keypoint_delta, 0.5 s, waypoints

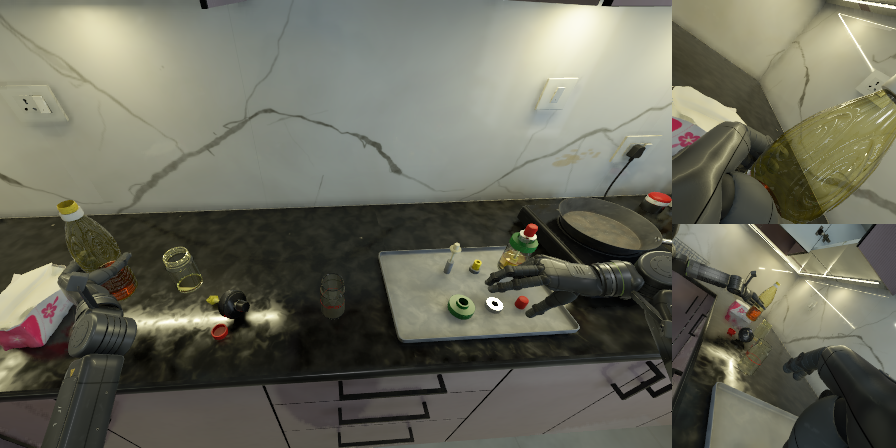R 355 479 334, -56 82 12, -80 -58 17, 96, tips 15 -12 123, 23 106 124, 6 106 125, -10 40 66, -21 39 60. L -513 460 430, -8 14 99, 100 6 7, 65, tips 14 -8 126, 21 -93 128, 4 -83 125, -12 -87 121, -27 -89 109. Base. Head -3 40. Camera 624, 0 64 77, 100 0 0

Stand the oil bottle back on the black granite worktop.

R500499499500501501500501501t500500500i500500500m500500500r500500500l499500501 L579436488520536478563500513t502491500i500502500m500505500r500504500l499499500 E501500
